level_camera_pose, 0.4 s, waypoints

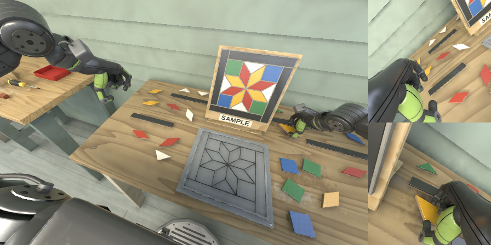R 451 462 380, -11 99 5, 39 0 92, 18, tips 17 23 107, 17 69 108, 7 43 67, -10 40 59, -21 39 54. L -201 260 355, 3 100 -2, -46 -1 -89, 26, tips 16 -18 106, 16 -75 107, 6 -44 75, -10 -40 66, -22 -39 59. Base. Camera 476, 0 73 68, 100 0 0
R613615345489599505539500592018t500500500i500500500m500500500r500500500l500500500 L450565339503600498454499411026t500500500i500500500m500500500r500500500l500500500 B500500500

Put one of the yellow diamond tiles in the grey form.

R610612342488599504530499595004t500505498i501493498m500500497r500501498l500500499 L451580339505600496442500418027i500501500m500499500l500500501
